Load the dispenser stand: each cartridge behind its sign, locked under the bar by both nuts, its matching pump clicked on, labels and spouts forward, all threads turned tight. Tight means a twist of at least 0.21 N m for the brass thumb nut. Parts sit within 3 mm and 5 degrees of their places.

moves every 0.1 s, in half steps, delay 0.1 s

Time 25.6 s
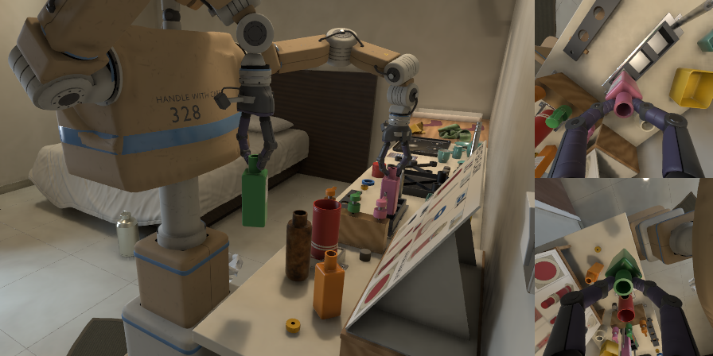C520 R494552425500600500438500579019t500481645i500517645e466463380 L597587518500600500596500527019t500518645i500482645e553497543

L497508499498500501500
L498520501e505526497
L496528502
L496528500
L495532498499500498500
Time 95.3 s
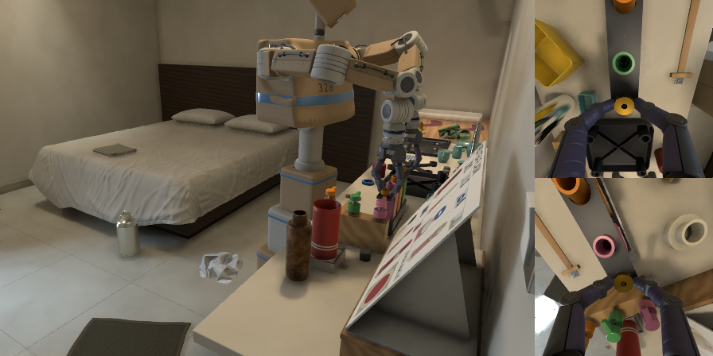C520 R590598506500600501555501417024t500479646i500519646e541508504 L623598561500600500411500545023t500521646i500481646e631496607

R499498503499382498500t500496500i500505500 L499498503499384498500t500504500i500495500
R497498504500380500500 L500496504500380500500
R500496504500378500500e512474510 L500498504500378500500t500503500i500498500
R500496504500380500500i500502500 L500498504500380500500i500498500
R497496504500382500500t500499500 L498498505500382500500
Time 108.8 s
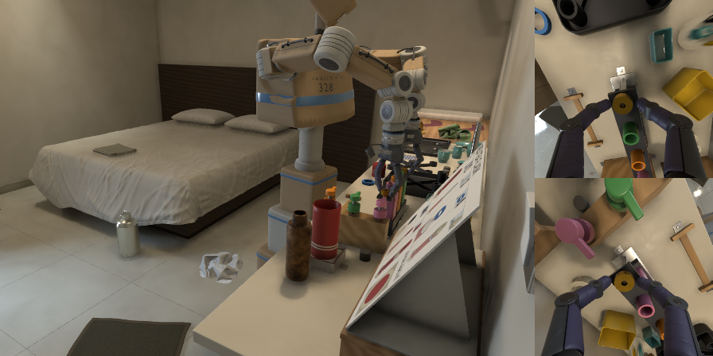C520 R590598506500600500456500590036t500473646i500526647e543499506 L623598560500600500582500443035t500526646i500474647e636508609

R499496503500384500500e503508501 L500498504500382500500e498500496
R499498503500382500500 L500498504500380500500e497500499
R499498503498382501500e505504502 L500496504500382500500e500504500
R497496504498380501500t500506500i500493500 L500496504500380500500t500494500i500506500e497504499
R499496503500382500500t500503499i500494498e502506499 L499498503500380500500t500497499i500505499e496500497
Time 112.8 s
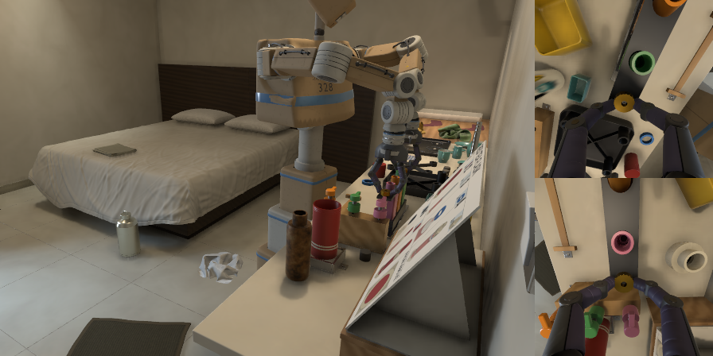C520 R590599506499600500581501442021t500481645i500518645e542507504 L623599562500600501401500513020t500519645i500483645e633500608

hold
R501496502499530498500 L502496495498510501500
R501496502497554499500e503504501 L502496495498518501500
R501496502500542500500 L500496496498514501500
hold
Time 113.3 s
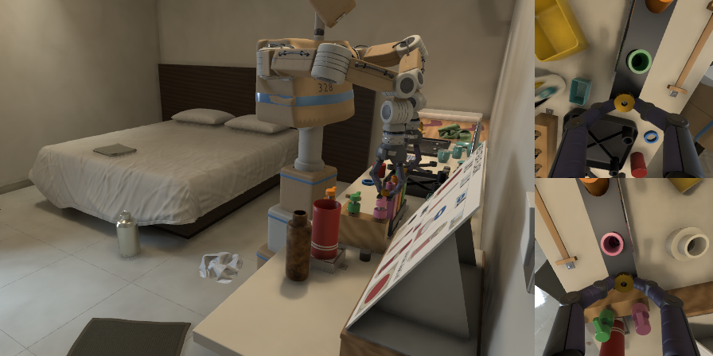C520 R590599506499600500565500424021t500481645i500518645e542508504 L623599562499600501402499521020t500519645i500483645e632499608

R501496502500504500500
L499496494
hold
R499498503500500500500 L499498503500500500500
hold
hold
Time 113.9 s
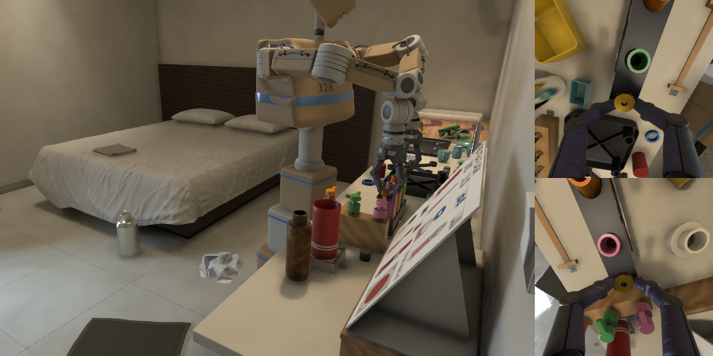C520 R590599506499600500563500422021t500481644i500518645e542508504 L623599562499600501402499521020t500519645i500483645e633499608

hold
R499496503500500500500 L499498503500500500500
hold
hold
hold
R499496503500500500500 L500498504
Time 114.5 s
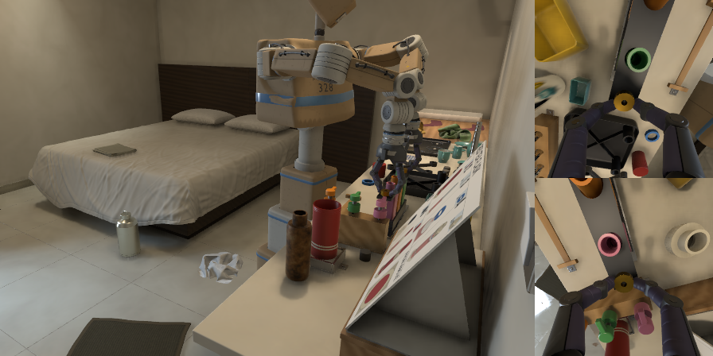C520 R590599506499600500564501423021t500481644i500518645e542508504 L623599562499600502402499521019t500519645i500483645e632499608

hold
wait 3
Rt500518492i500472487 Lt500481492i500527487
Rt500502499i500497499 Lt500498499i500503499
Rt500498500i500502500 Lt500502500i500498500
Rt500497500i500504500 L499498503t500504500i500497500
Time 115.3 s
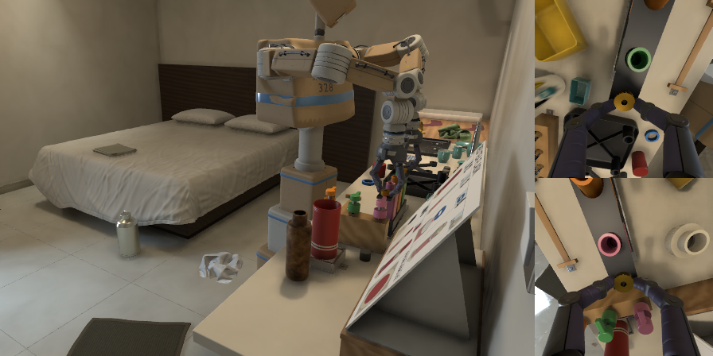C520 R590599506499600500564501423024t500479645i500519646e541508504 L623599562499600502402499521022t500521645i500482645e633499608

Li500497500
hold
Rt500499500 Lt500499500
Lt500501501i500497501
Ri500501500 Lt500502501i500496501
Rt500499501i500502501 Li500496501
Rt500498501i500503501 Lt500502500
Rt500498501
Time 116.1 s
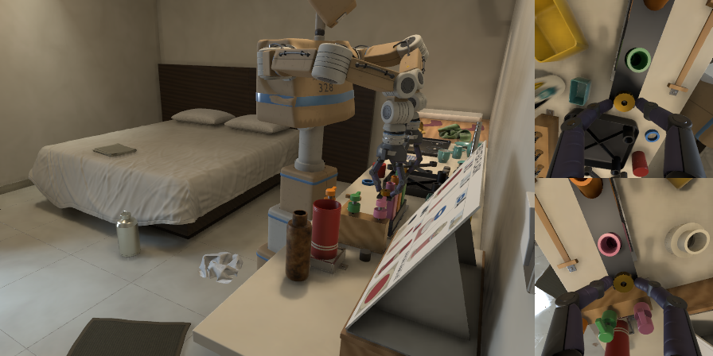C520 R590599506499600500564501423032t500476645i500524646e541508504 L623599562499600502402499521033t500525646i500476646e633499608

Lt500501500i500499500
R500490504500502500500 L499488503
R499472503500504500500t500499500 L500468496496502500500
R499450498t500498500i500502500e503460505 L499448494
R495428489498498501500e495438504 L499430498
R485422474498478501500e485440501 L499430503499494498500
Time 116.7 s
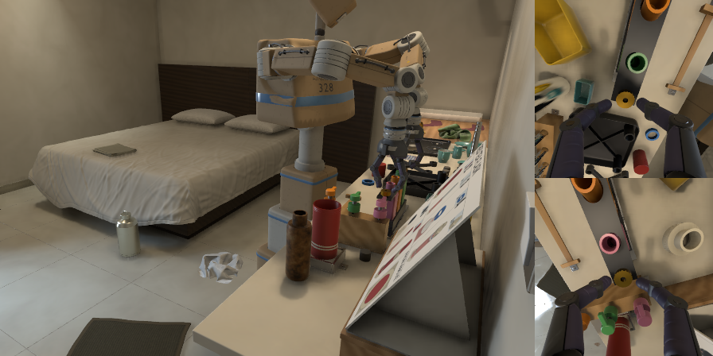C520 R590594505499600500562501422036t500473646i500526646e541504504 L623593561499600500402499522035t500526646i500474646e633495609

R475438454500444500500e476452496 L500450504497486499500
R472466443502416499500e478468495 L499476503497484499500
R471486436500404500500 L501488502
R472506443500410500500
R475526450499422498500
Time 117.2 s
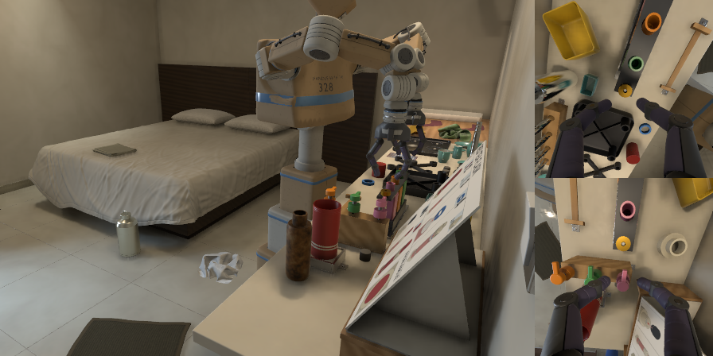C520 R585581493500600500593500464038t500472646i500527647e535492503 L623583560500600498401501514035t500526646i500474646e633488611

R480538463497444499500
R489538481498472501500
R496526497
R499514503e506520499
Re501516497
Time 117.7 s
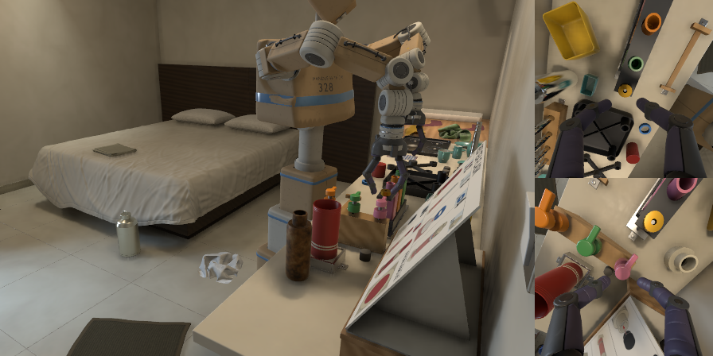C520 R581590484500600500600500506038t500472646i500527647e534496501 L623583560500600498401501514035t500526646i500474646e634488611

hold
hold
hold
R498512505500498500500
R496526506500496500500
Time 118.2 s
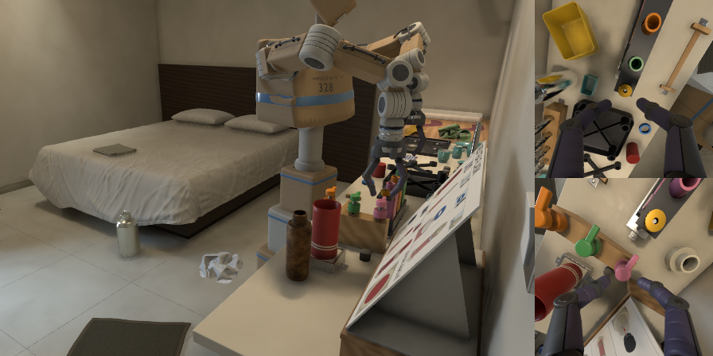C520 R581591484500600500600500505038t500472646i500527647e533498501 L623583560500600498401501514035t500526646i500474646e634488611

R495532504
R497532504
R500528504
R500522504
R500510504
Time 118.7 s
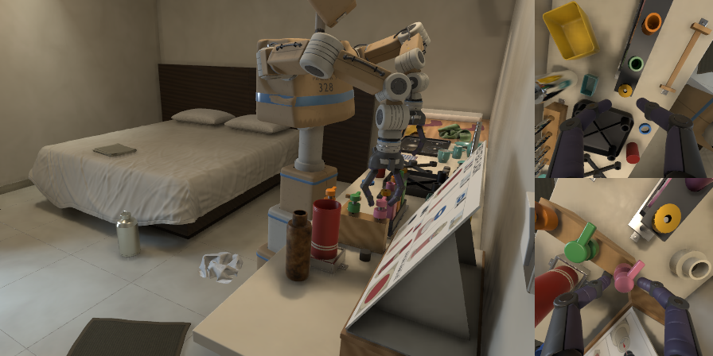C520 R580599484500600500600500507038t500472646i500527647e534503500 L623583560500600498401501514035t500526646i500474646e633488611

hold
hold
R499496503
Rt500506500i500494500
Rt500512500i500488500
Rt500512500i500488500
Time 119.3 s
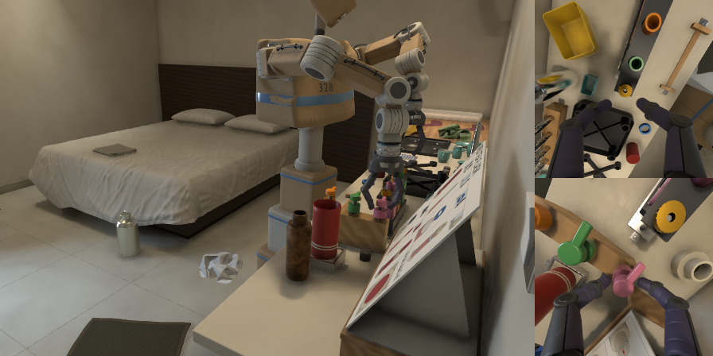C520 R580601484500600500600500507037t500473646i500527647e534504500 L623583560500600498401501514035t500526646i500474646e634488611

Rt500502500i500498500
Rt500508497i500486495
Rt500519490i500470484
Rt500530483i500458473
hold
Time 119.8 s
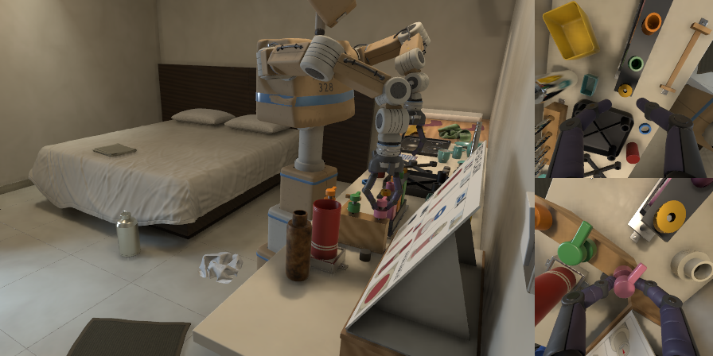C520 R580601484500600500600500507020t500482645i500519646e534504500 L623583560500600498401501514035t500526646i500474646e634488611

Ri500457473
Rt500528485
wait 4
R496496502
hold
hold
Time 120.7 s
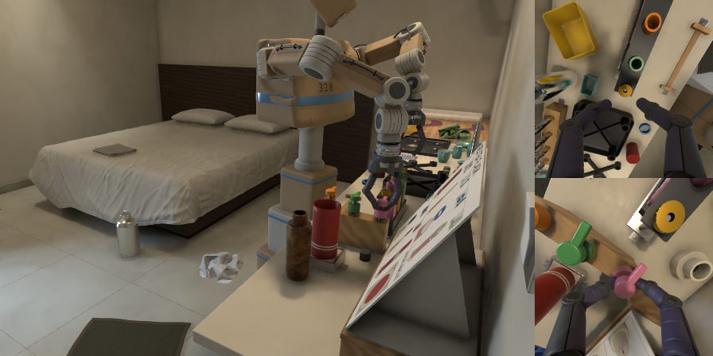C520 R581601484501600500600499507019t500484645i500519646e534504500 L623583561500600498401501514035t500526646i500474646e633488611

hold
R495476504 L498498519
R495450504 L500498536
R495418504 L500496549502498499500
R497394504499498503500e502438513 L499496556503498501500
R498378505500488504500t500527486i500456472e506426522 L499498547
